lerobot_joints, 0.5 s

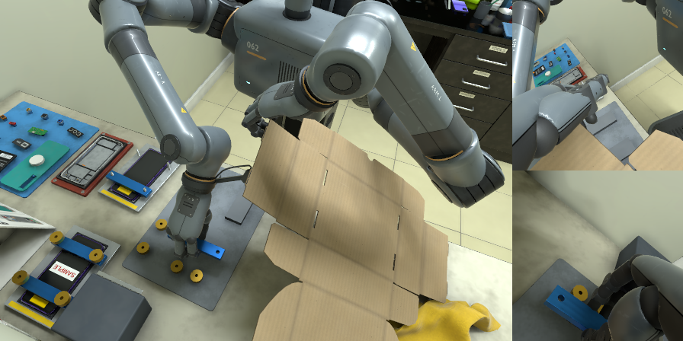R joints 111 34 -102 90 -102 54 -104, 547 93 883, -1 0 -100, 98 20 -1, 19, tips 17 28 123, 25 63 125, 6 64 124, -13 40 61. L joints 53 72 -2 124 134 -104 0, 358 171 1116, -23 11 -97, -12 98 14, 0, tips 67 -95 79, 27 -81 105, 6 -85 111, -16 -79 106. Torso joints 545. Camera 755 350 1516, -55 -33 -77, -57 82 5
{"right_j1.pos": 111.0, "right_j2.pos": 34.4, "right_j3.pos": -101.6, "right_j4.pos": 90.1, "right_j5.pos": -101.8, "right_j6.pos": 53.6, "right_j7.pos": -104.1, "right_grip.pos": 20, "right_thumb_x.pos": 16.6, "right_thumb_y.pos": 28.2, "right_thumb_z.pos": 123.1, "right_index_x.pos": 25.0, "right_index_y.pos": 63.4, "right_index_z.pos": 124.8, "right_middle_x.pos": 5.6, "right_middle_y.pos": 63.7, "right_middle_z.pos": 124.0, "right_ring_x.pos": -13.2, "right_ring_y.pos": 40.2, "right_ring_z.pos": 60.6, "left_j1.pos": 52.9, "left_j2.pos": 71.8, "left_j3.pos": -1.7, "left_j4.pos": 124.4, "left_j5.pos": 133.9, "left_j6.pos": -103.9, "left_j7.pos": -0.1, "left_grip.pos": 0, "left_thumb_x.pos": 67.1, "left_thumb_y.pos": -94.8, "left_thumb_z.pos": 79.5, "left_index_x.pos": 27.2, "left_index_y.pos": -81.1, "left_index_z.pos": 104.8, "left_middle_x.pos": 5.6, "left_middle_y.pos": -84.7, "left_middle_z.pos": 111.2, "left_ring_x.pos": -15.8, "left_ring_y.pos": -78.7, "left_ring_z.pos": 105.7, "t1.pos": 545.1}

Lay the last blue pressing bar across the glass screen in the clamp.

{"right_j1.pos": 115.3, "right_j2.pos": 56.0, "right_j3.pos": -104.1, "right_j4.pos": 110.7, "right_j5.pos": -102.2, "right_j6.pos": 54.1, "right_j7.pos": -104.9, "right_grip.pos": 4, "right_thumb_x.pos": 19.6, "right_thumb_y.pos": 52.5, "right_thumb_z.pos": 115.0, "right_index_x.pos": 24.0, "right_index_y.pos": 50.9, "right_index_z.pos": 120.4, "right_middle_x.pos": 5.6, "right_middle_y.pos": 53.2, "right_middle_z.pos": 119.6, "right_ring_x.pos": -13.2, "right_ring_y.pos": 41.3, "right_ring_z.pos": 57.1, "left_j1.pos": 52.2, "left_j2.pos": 71.8, "left_j3.pos": -1.7, "left_j4.pos": 125.0, "left_j5.pos": 133.4, "left_j6.pos": -103.5, "left_j7.pos": -0.3, "left_grip.pos": 0, "left_thumb_x.pos": 66.6, "left_thumb_y.pos": -95.1, "left_thumb_z.pos": 79.3, "left_index_x.pos": 27.7, "left_index_y.pos": -80.7, "left_index_z.pos": 105.2, "left_middle_x.pos": 5.6, "left_middle_y.pos": -84.9, "left_middle_z.pos": 111.2, "left_ring_x.pos": -15.8, "left_ring_y.pos": -79.0, "left_ring_z.pos": 105.2, "t1.pos": 545.5}
